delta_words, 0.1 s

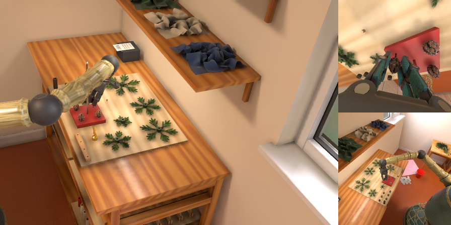R -233 1180 1591, -32 94 8, -26 -1 -97, 28. Camera 2084, 7 61 79, 99 -12 0

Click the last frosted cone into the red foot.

R down 2 tipright 1 close 28
